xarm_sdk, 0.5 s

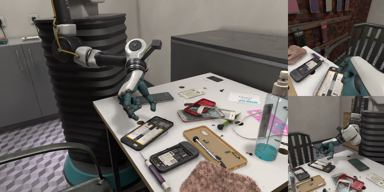R 408 -423 56, 51 -27 -82, -40 -92 6, 39, tips 15 10 115, 15 84 116, 6 44 74, -10 40 66, -21 39 60. Camera 578 -917 353, -30 86 -42, 95 30 -5
arm.set_servo_cartesian([408.2, -423.3, 55.6, 175.9, -35.1, -21.1])
arm.set_gripper_position(349)
arm.move_thumb(15.0, 9.6, 115.1)
arm.move_index(15.2, 84.1, 116.3)
arm.move_middle(6.1, 43.8, 74.1)
arm.move_ring(-9.7, 39.9, 66.3)
arm.move_little(-21.5, 39.1, 60.0)

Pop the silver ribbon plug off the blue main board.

arm.set_servo_cartesian([412.8, -424.3, 45.3, 176.4, -22.9, -22.7])
arm.move_thumb(14.4, 9.5, 115.4)
arm.move_index(14.6, 84.0, 115.7)
arm.move_middle(6.1, 43.7, 74.0)
arm.move_ring(-9.8, 39.9, 66.1)
arm.move_little(-21.3, 39.1, 59.9)
